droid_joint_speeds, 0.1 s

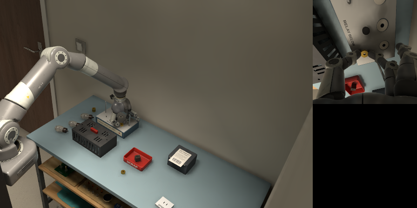R joints 2 58 -30 79 19 55 -23, 688 -236 77, 6 -4 -100, 85 -53 7, 19, tips 0 -23 175, 30 95 176, 0 19 177, -30 95 176. Torso joints 873. Base. Camera -629 -861 1272, 77 25 -58, 37 -93 9

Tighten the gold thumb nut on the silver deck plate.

[0.36, -0.11, 0.53, -0.02, -0.41, -0.10, -1.49, 0.85, 0.000, -0.014, 0.000, 0.000, 0.000, 0.000, 0.000, 0.013, 0.001, 0.000, 0.000, 0.000, 0.000, 0.000, 0.000, 0.00]
